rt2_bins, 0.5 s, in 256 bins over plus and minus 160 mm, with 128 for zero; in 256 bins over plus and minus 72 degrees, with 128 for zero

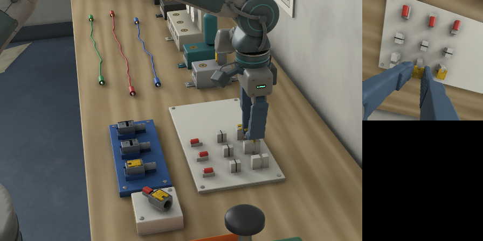R 638 156 58, 0 0 -100, -17 98 0, 20. Base. Camera 525 -846 681, -2 86 -51, 100 0 -5

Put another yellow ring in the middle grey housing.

0 58 129 148 129 128 128 255 128 128 128
